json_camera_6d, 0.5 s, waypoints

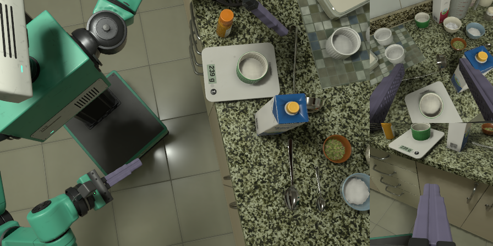R -121 102 779, 70 -43 57, 55 83 -5, 0. L 207 -229 643, 74 38 55, -28 93 -25, 80. Camera 974, -1 -16 -99
{"right": {"position": [-0.121, 0.102, 0.779], "rotation": [0.453, -0.351, -0.819, 0.550, 0.834, -0.053], "gripper": 0.000}, "left": {"position": [0.207, -0.229, 0.643], "rotation": [0.606, -0.029, -0.795, -0.283, 0.926, -0.249], "gripper": 0.080}}

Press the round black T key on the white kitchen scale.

{"right": {"position": [-0.022, -0.043, 0.852], "rotation": [0.573, -0.344, -0.744, 0.394, 0.911, -0.117], "gripper": 0.000}, "left": {"position": [0.207, -0.229, 0.644], "rotation": [0.605, -0.029, -0.795, -0.284, 0.926, -0.250], "gripper": 0.080}}
